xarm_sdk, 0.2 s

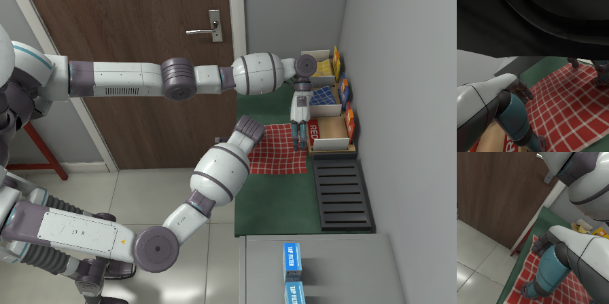R 726 248 21, 0 1 -100, 0 100 1, 80, tips 21 8 153, 29 109 154, 6 108 155. L 917 289 29, 1 -19 -98, 1 98 -19, 91, tips 21 0 151, 30 -112 155, 6 -112 154. Base. Camera 781 -649 1125, -8 62 -78, 100 3 -8
right.set_servo_cartesian([725.6, 248.0, 20.5, 179.7, 0.1, 179.9])
right.set_gripper_position(568)
right.move_thumb(21.2, 8.5, 153.3)
right.move_index(29.5, 109.2, 154.3)
right.move_middle(5.8, 107.6, 154.5)
left.set_servo_cartesian([916.8, 289.0, 29.2, -169.2, 0.5, 179.3])
left.set_gripper_position(652)
left.move_thumb(21.3, -0.3, 150.7)
left.move_index(29.6, -111.9, 154.6)
left.move_middle(5.9, -112.2, 154.5)
base.move(0.0, 0.0, 0.0)

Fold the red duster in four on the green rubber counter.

right.set_servo_cartesian([726.4, 248.7, 27.5, 179.4, 0.1, 179.9])
right.set_gripper_position(560)
right.move_thumb(21.2, 9.5, 153.5)
right.move_index(29.5, 109.0, 154.3)
left.set_servo_cartesian([915.6, 290.4, 33.2, -168.8, 0.3, 179.5])
left.set_gripper_position(679)
left.move_thumb(23.0, 2.6, 150.3)
left.move_index(29.5, -111.5, 154.5)
left.move_middle(6.0, -112.5, 154.5)
base.move(0.0, -0.1, 0.0)
